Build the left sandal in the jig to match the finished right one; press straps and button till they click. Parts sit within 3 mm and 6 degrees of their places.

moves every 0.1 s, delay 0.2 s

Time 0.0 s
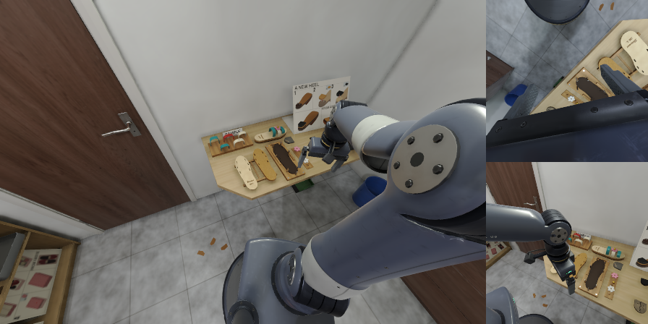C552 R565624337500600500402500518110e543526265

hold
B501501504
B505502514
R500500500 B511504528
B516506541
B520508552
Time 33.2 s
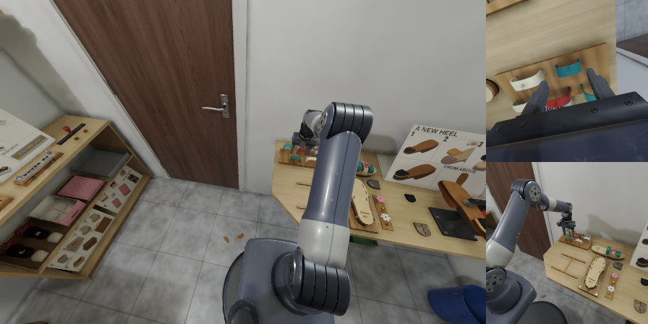C552 R573670394500600500402500518067e556565325

R500503499
R499508498
R498515498500501500500
R498519498
R499518498
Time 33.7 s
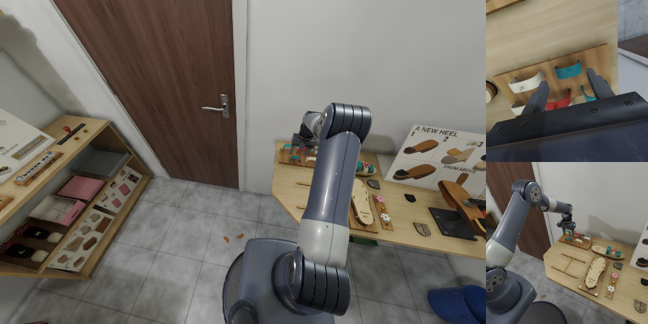C552 R573674394500600500402500518067e556566326

R500514498
R500511499
R500509499
hold
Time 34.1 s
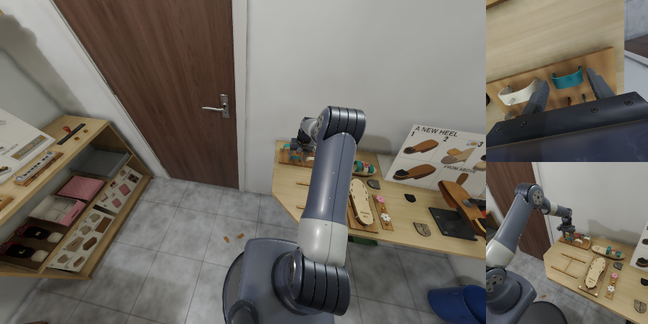C552 R572681393500600500402500518067e557570329

R500501499
R501499499501501500460
R501499499501501500460
R500499499500500500460
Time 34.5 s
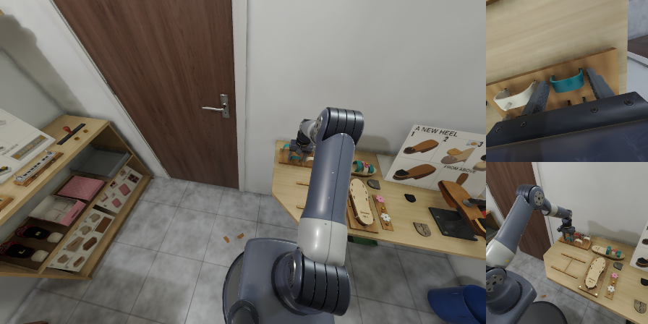C552 R572683393500600500402500519065e557570329

R500499499500500500460
R500500499500500500490
R500500499500500500490
R500499499500500500490
hold
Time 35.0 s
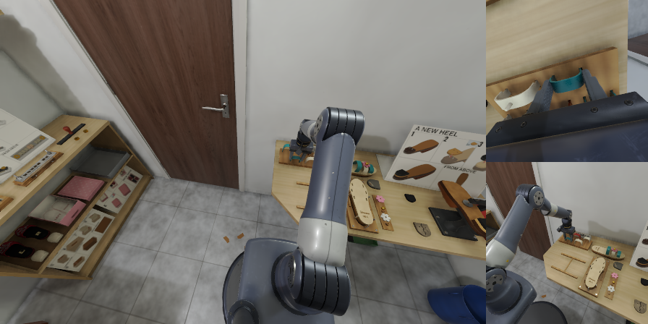C552 R572682393500600500402500519053e557570329

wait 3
R500493500
R500484500
R500470499
R502459498
R511455493
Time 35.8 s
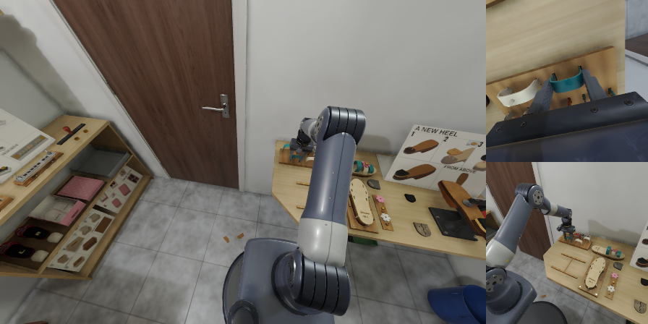C552 R572678393500600500402500519053e556567327

R521460486
R533475478
R542490472
R547497469
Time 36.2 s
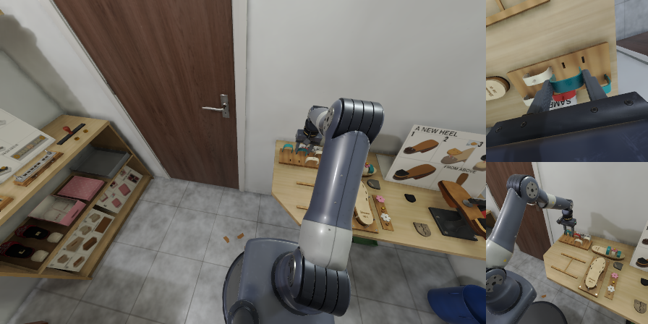C552 R579660389500600501402500519053e559557318

R547499469
R547499469
R547499469
R545499470
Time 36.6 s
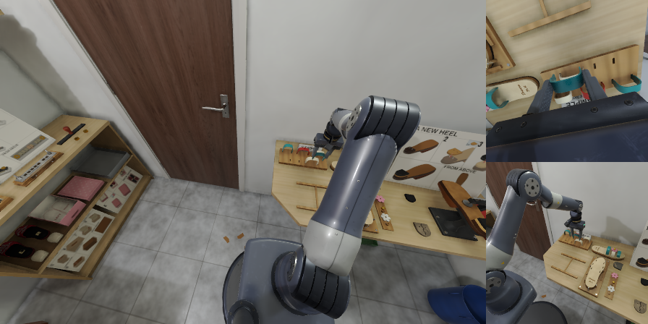C552 R599659376500600500402500519053e569554311

R547499470
R547499470
R546500470
R546501469
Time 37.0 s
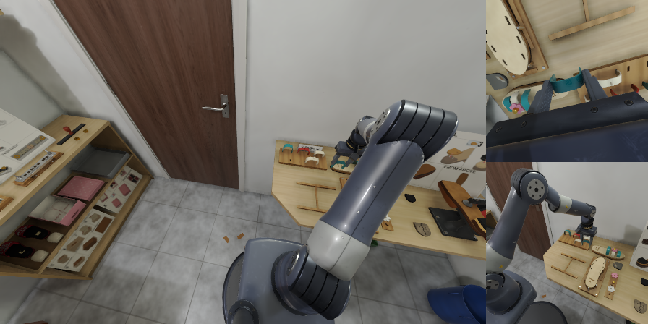C552 R619659363500600500402500519053e579554305

R542505472
R530515480
R518524488
R507523495
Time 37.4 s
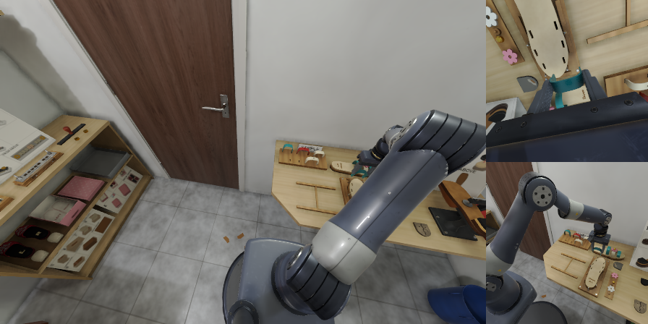C552 R638661351500600500402500519053e588557301

R501517498
R499509499
hold
hold
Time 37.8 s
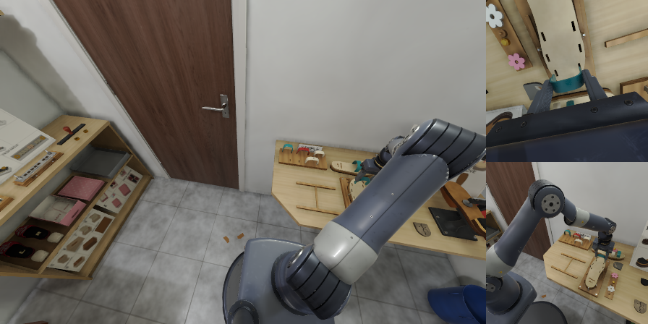C552 R641670349500600500402500519053e591561302

hold
hold
R499499500
hold
R499499500
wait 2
R499503500
R500507501500501500500
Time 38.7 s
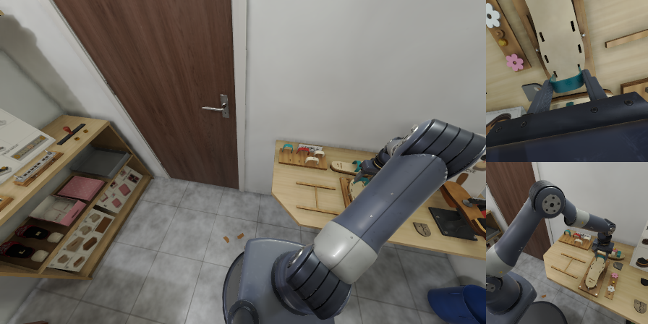C552 R641670349500600500402500519053e591561303

R500508500
R500507500
R499508499
R499509499
